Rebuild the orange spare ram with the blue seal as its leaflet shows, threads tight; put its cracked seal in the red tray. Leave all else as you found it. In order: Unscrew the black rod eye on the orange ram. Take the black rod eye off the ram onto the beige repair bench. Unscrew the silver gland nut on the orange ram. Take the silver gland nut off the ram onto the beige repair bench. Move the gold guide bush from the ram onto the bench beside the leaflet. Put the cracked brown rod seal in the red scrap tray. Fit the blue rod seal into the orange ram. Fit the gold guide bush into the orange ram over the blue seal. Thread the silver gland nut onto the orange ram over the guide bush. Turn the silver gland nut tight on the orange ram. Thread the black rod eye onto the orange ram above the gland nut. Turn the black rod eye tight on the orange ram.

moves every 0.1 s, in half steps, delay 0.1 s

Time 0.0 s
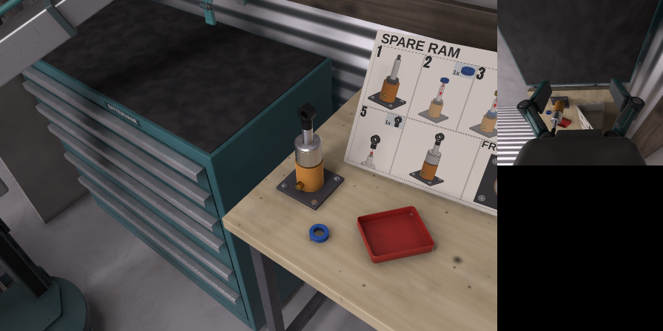C545 R473623505500600500567500575096e451574495

hold
B504500500
B513500500
B527500500
B539500500
B549499500
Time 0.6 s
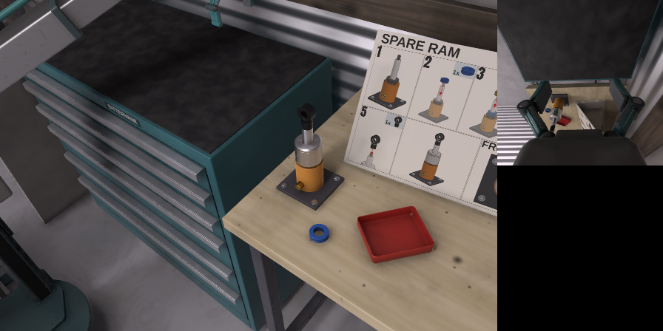C545 R478623500500600500567500575096e455574492

B556499500
B561500500
B562500499
B559500499
B553500500
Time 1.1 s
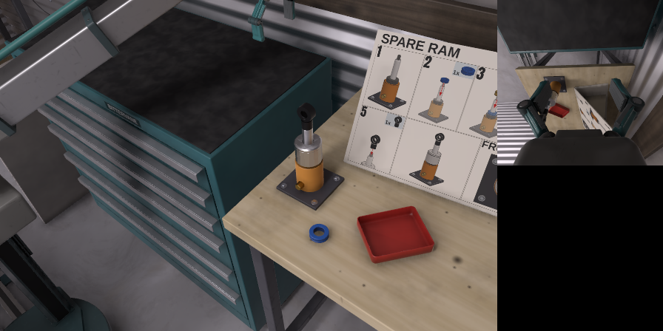C545 R503624477500600500567500574096e478574471

B546499500
B536499500
B523501500
B510501500
hold
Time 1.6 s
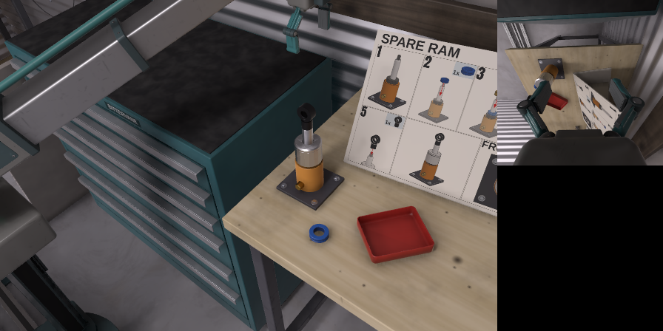C545 R518624464500600500567500574096e495574455

hold
hold
hold
hold
hold
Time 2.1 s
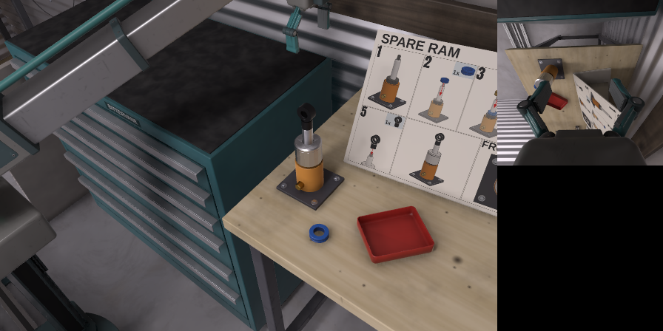C545 R517623464500600500567500574096e495574455

hold
R500500494500506500460
R498500487500514500460
R496502475500526500460
R495502466500534500461
R495502458500542500500
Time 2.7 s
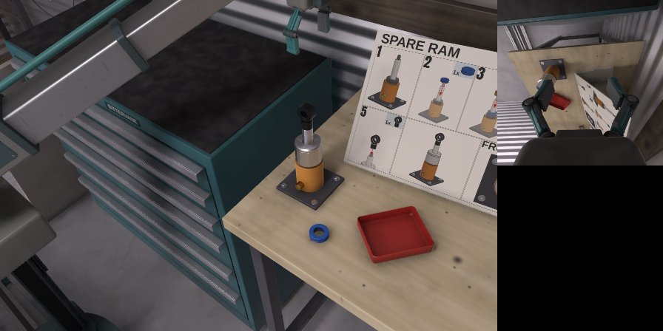C545 R517624462500600500571500570083e495574453

R495502455500546500500
R495502455500548500500
R495502455500548500500
R495502455500548500500
R493502454500548500500
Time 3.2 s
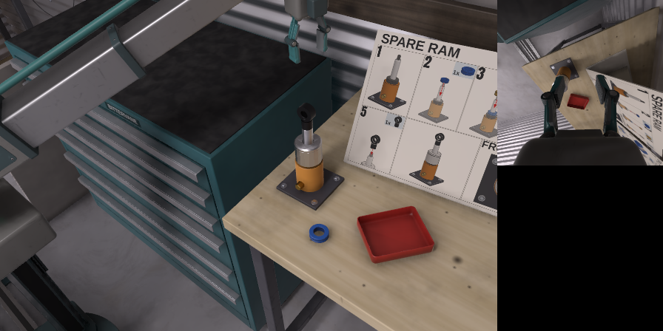C545 R516624454500600500589500545054e494575445

R494502452500548500500
R493502454500548500500
R493502454500548500500
R493502454500550500500
R494502452500550500500
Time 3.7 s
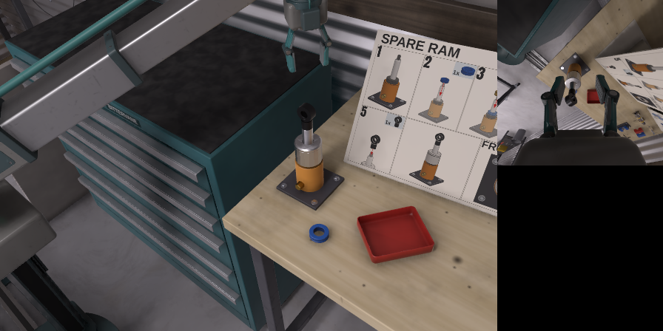C545 R515624444500600500599500513054e492576437

R495502455500548500500
R495502455500548500500
R493502454500548500500
R494502452500548500500
R493502454499548501500
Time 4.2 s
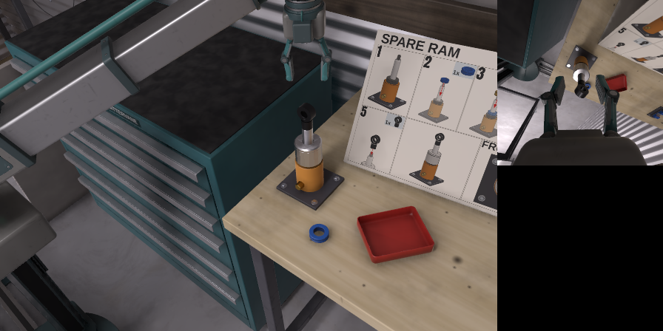C545 R513625435500600500598500478054e491576428

R493500454499548501500
R493500454500548500500
R495500455500546500500
R495502461500544500500
R497502468500536500500
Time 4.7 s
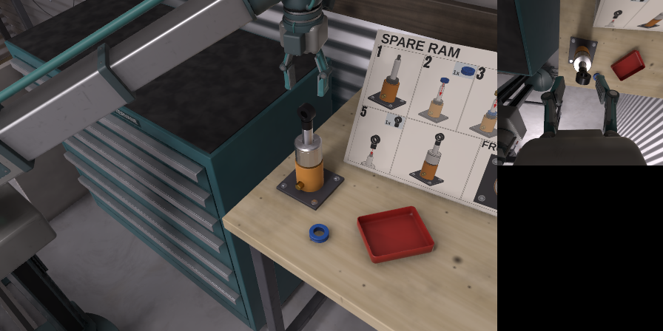C545 R512625426500600500585500447054e489576420

R497502476500526500500
R498500485
hold
R500500497
hold
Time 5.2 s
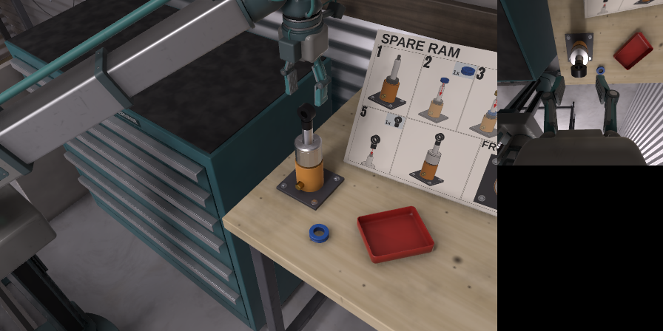C545 R512625421500600501575500433054e489577416

hold
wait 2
R500514503500502500500
R499530504
R498546506
R499554504
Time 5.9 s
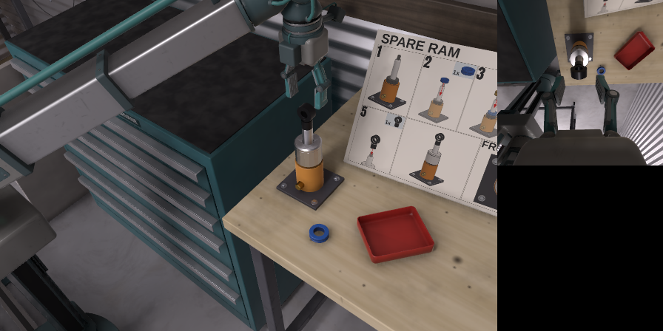C545 R512628421500600500574500433054e489578416

R500552503
R499544501
R499528501
hold
R500506500
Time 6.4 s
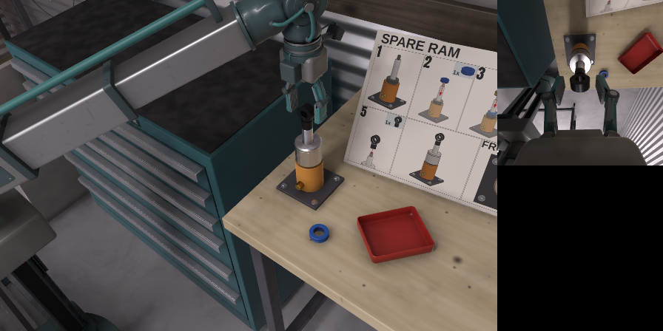C545 R511637422500600500574500433054e488586416

R500502500500500500460
R500500500500500500460
R500500500500500500460
hold
R500500500500500500460
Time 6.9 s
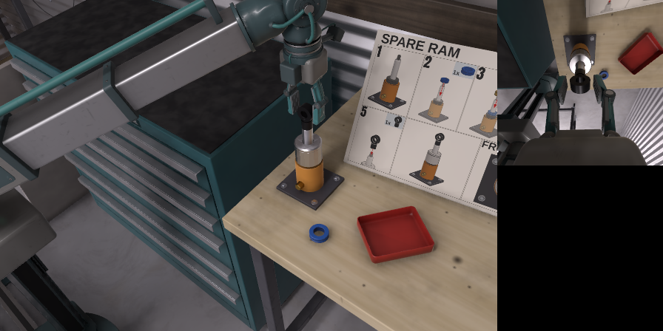C545 R511637422500600500574500433040e488587416

R500500500500500500466
hold
hold
hold
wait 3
R500500500500454500500
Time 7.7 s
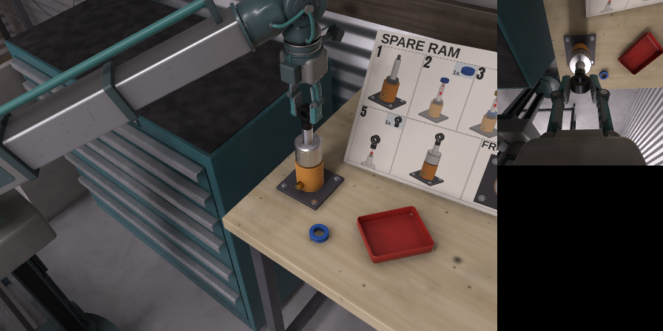C545 R511637422500600500574500433033e488587416

R500500500500408500500
R500500500500370500500
R500500500500356500500
R500500500500352500500
R500500500500350500500
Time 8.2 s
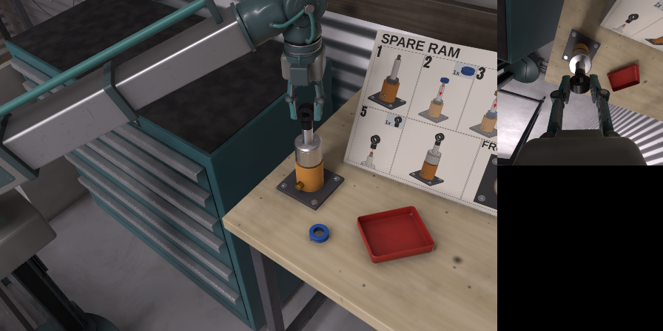C545 R511637422500600500599500484033e488587416

R500500500500350500500
R500500500500350500500
R500500500500350500500
R500500500500348500500
R500500500500348500500
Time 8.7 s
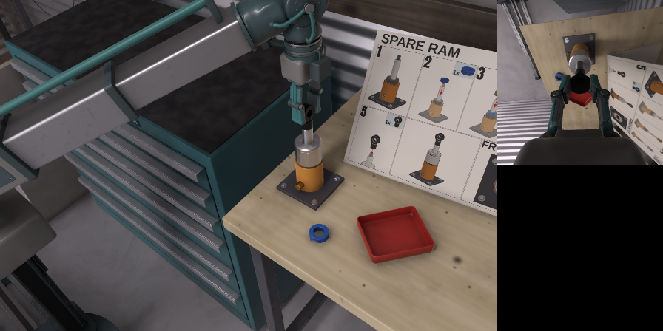C545 R511637422500600500564500577033e488587417

R500500500500350500500
R500500500500350500500
R500500500500350500500
R500500500500350500500
R500500500500350500500
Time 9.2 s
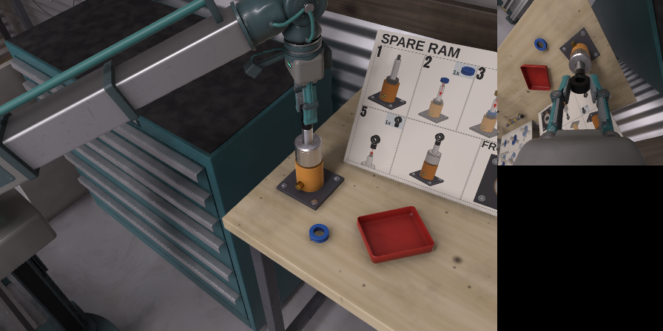C545 R511637422500600500466500594033e488587417

R500500500500348500500
R500500500500348500500
R500500500501350501500
R500500500501350501500
R500500500500350500500
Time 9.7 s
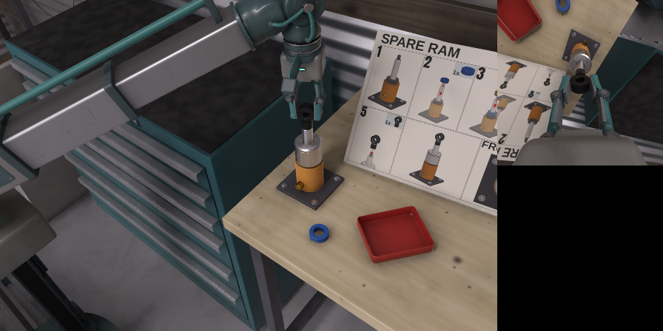C545 R511637422500600500402500518033e488587417

R500500500500350500500
R500500500500350500500
R500500500500348500500
R500500500500348500500
R500500500500356500500
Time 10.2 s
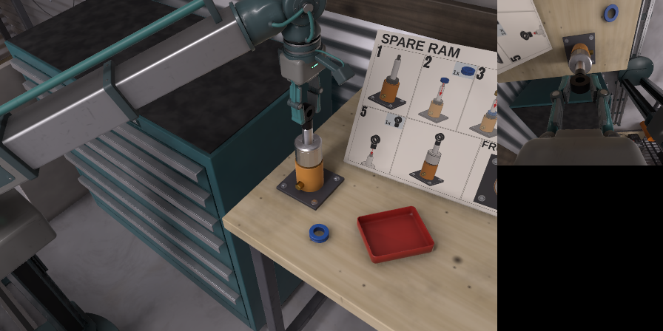C545 R511637422500600500435500424033e488587417

R500500500500390500500
R500500500499430501516
R500500500499464501500
hold
hold
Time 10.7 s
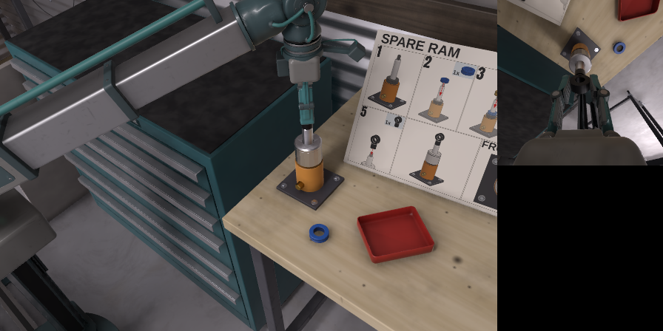C545 R511637422500600500499500400033e488587417

hold
hold
R500500500500508500500
R500500500500548500500
R500500500500592500500
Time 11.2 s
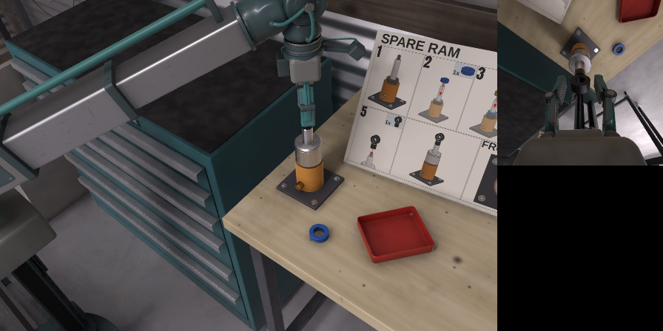C545 R511637422500600500501500400049e488587417

R501500499500626500500
R501500499500642500500
R500500500500648500500
R500500500500650500500
R500500500500650500500
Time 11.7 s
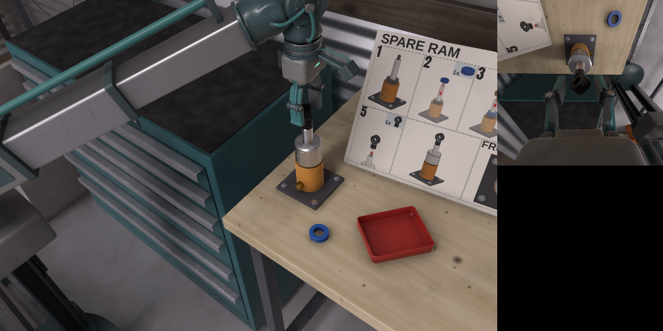C545 R511637422500600500430500429049e488587416

R500500500500650500500
R500500500500650500500
R500500500500652500500
R500500500500652500500
R500500500500652500500
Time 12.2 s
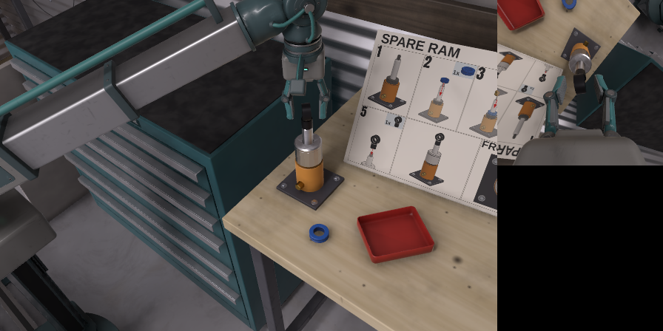C545 R511637422500600500403500525049e488587416

R500500500500650500500
R500500500500650500500
R500500500500650500500
R500500500500652500500
R500500500500652500500
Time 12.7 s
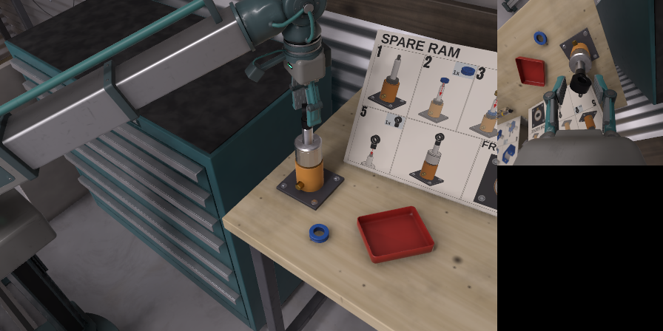C545 R511637422500600500473500596049e488587416

R500500500500652500500
R500502500500650500500
R500502500501650501500
R500500500501650501500
R500500500500646500500
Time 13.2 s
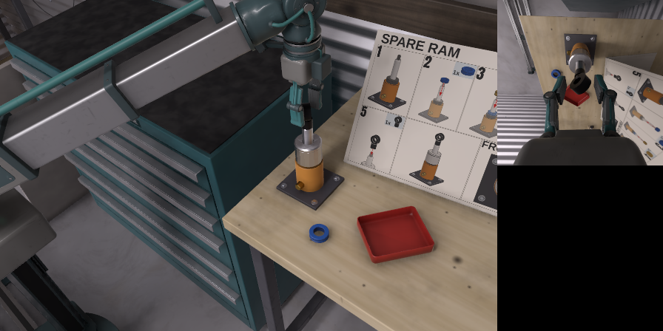C545 R511637422500600500570500571049e488587417

R500500500500618500500
R500500500500582500500
R500500500500546500500
hold
hold
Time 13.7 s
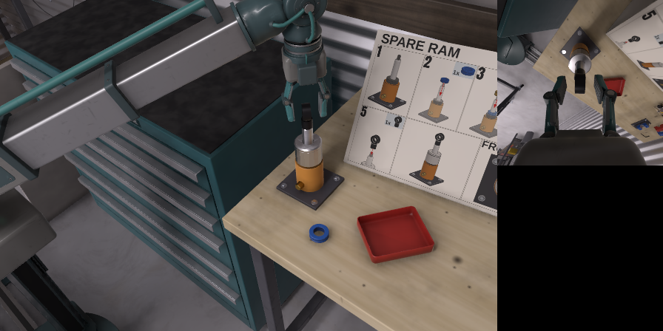C545 R511637422500600500600500505049e488587416

R500500500500502500460
R500500500500500500460
R500500500500500500460
hold
R500500500500500500460
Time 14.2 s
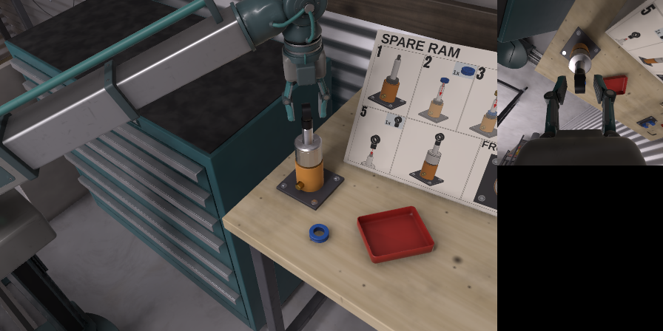C545 R511637422500600500600500501044e488587416

R500500500500500500468
hold
hold
hold
hold
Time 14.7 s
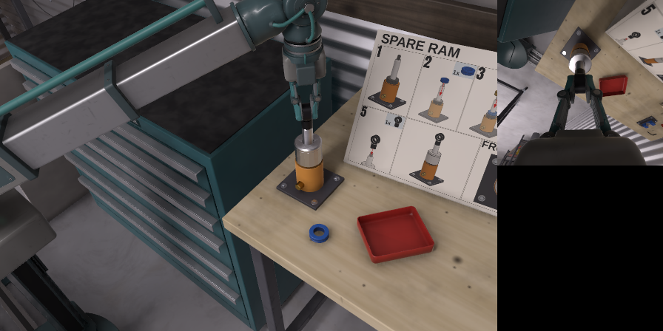C545 R511637422500600500600500501016e488587416

R500500500500452500500
R500500500500406500500
R500500500500370500500
R500500500500358500500
R500500500500352500500
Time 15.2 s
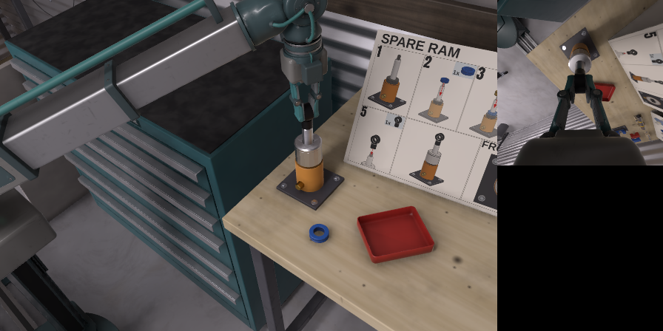C545 R511637422500600500592500539016e488587417

R500500500500350500500
R500500500500348500500
R500500500500348500500
R500500500500348500500
R500500500500348500500
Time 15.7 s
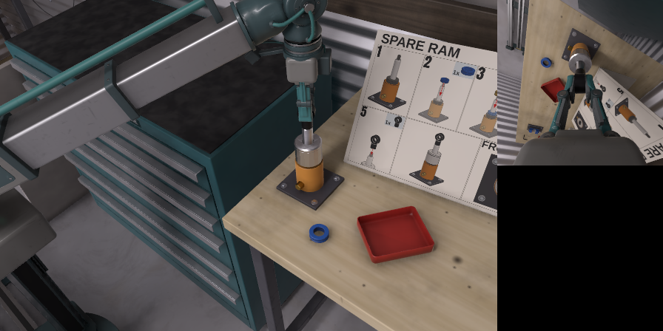C545 R511637422500600500514500599016e488587417

R499500499500350500500
R499500499500350500500
R499500499500350500500
R499500499500348500500
R499500499500348500500
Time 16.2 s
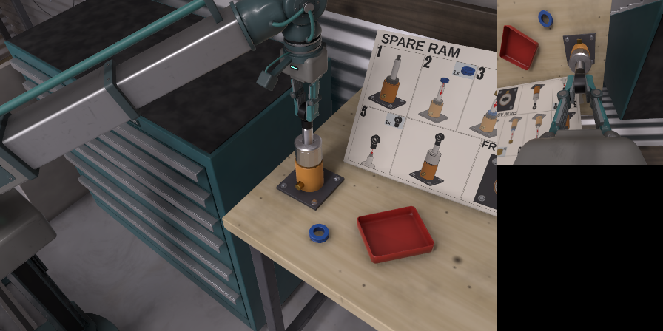C545 R511637422500600500421500562016e488587417

R499500499500348500500
R500500497500348500500
R501500499500348500500
R501500499500348500500
R501500499500350500500
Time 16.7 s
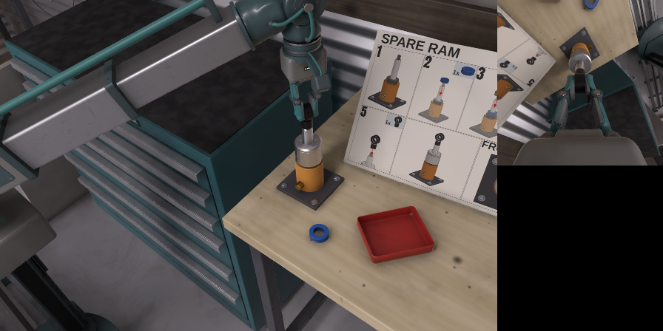C545 R511636422500600500407500462016e488587417

R501500499500350500500
R501500499500354500500
R501500499500382500500
R501500499500418500533
R501500499500454500500
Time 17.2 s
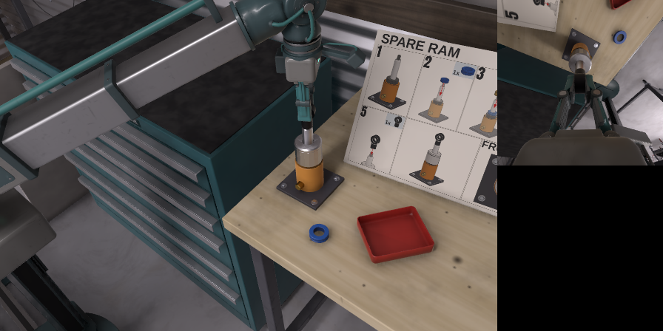C545 R511636422500600500482500402016e488587416

hold
hold
hold
hold
R500500500500508500500
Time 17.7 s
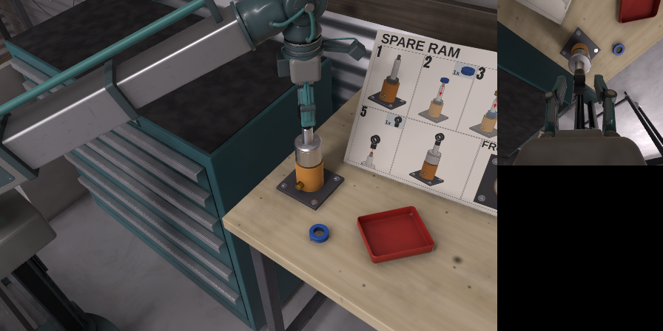C545 R511636422500600500502500400049e488587416

R500500500500546500500
R500500500500592500500
R500500500500626500500
R500500500500642500500
R500500500500648500500
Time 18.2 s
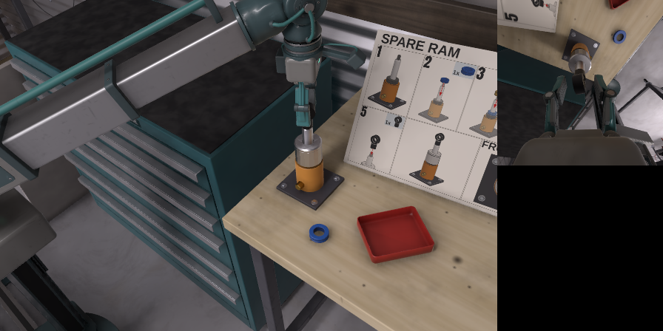C545 R511636422500600500464500407049e488587416

R500500500500650500500
R500500500500650500500
R500500500500652500500
R500500500500652500500
R500500500500652500500
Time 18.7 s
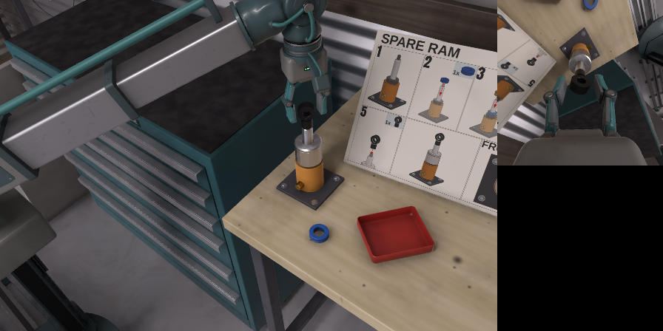C545 R511636422500600500401500484049e488587416

R500500500500650500500
R500500500500650500500
R500500500500650500500
R500500500500652500500
R500500500500652500500
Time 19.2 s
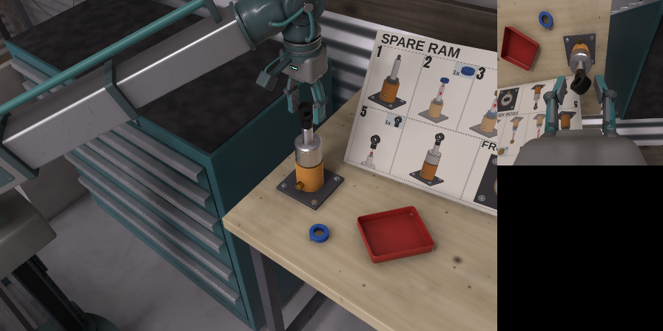C545 R511636422500600500436500577049e488587416

R500500500500652500500
R500500500500650500500
R500500500500650500500
R500500500500650500500
R500500500500652500500
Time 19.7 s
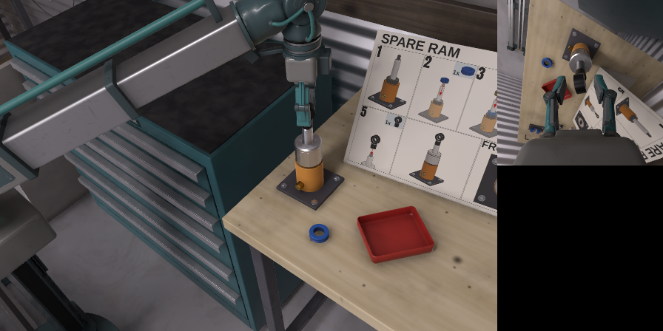C545 R511636422500600500535500594049e488587417

R500500500501652499500
R500500500501646499500
R500500500500616500500
R500500500500580500500
R500500500500546500500
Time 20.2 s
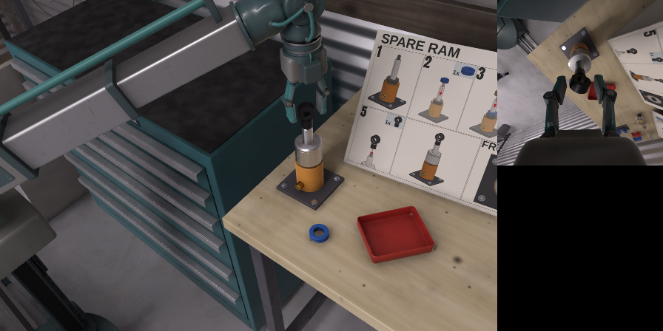C545 R511636422500600500598500521049e488587417

hold
hold
R500500500500502500460
R501500501500500500460
R500500500500500500460
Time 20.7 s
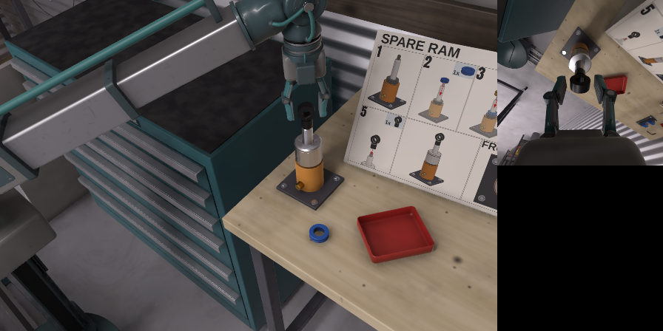C545 R511636422500600500600500501049e488587417

hold
R500500500500500500460
R500500500500500500466
hold
hold
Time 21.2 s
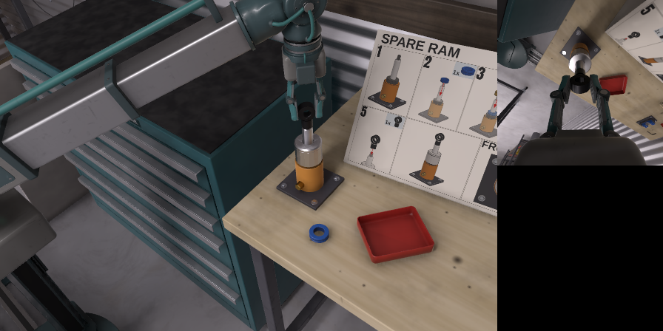C545 R511636422500600500600500501033e488586417

hold
hold
R500500500500452500500
R500500500500406500500
R500500500500370500500
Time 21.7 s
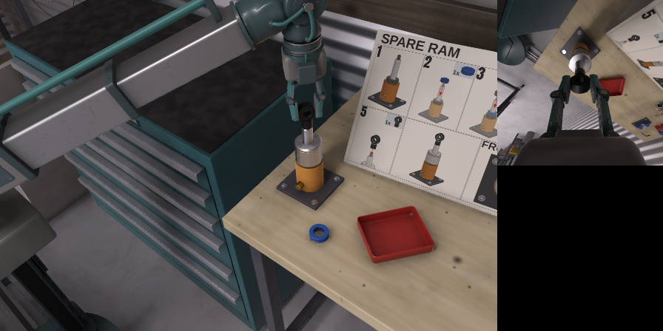C545 R511636422500600500599500513033e488586417

R500500500500358500500
R500500500500352500500
R500500500500350500500
R500500500500348500500
R500500500500348500500
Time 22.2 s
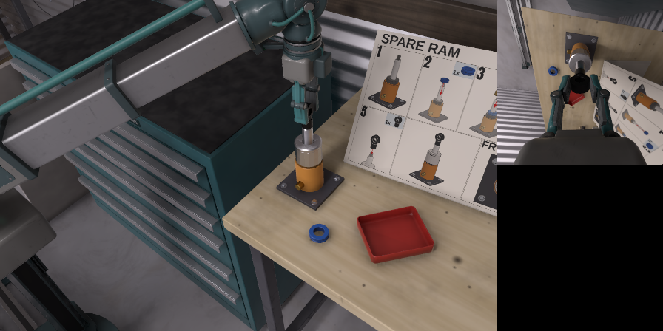C545 R511636422500600500544500590033e488586417

R500500500500348500500
R500500500500350500500
R499500499500350500500
R499500499500348500500
R499500499500348500500
